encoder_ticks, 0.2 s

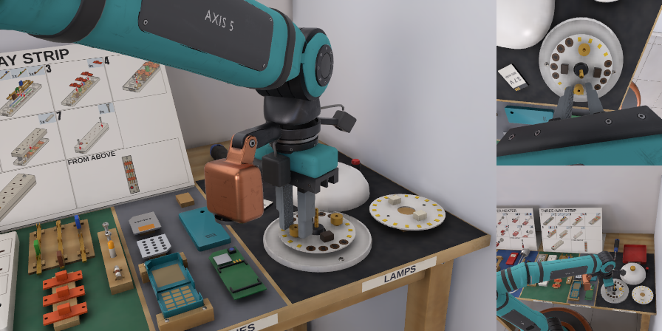R joints -4 -17 129 0 68 -166, 455 27 37, 0 0 -100, -18 -98 0, 24. Camera -17 -269 369, 72 57 -39, 60 -80 -7
2005,1852,3514,2049,2826,160,24

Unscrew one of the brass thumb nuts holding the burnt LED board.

2004,1852,3513,2050,2826,483,31
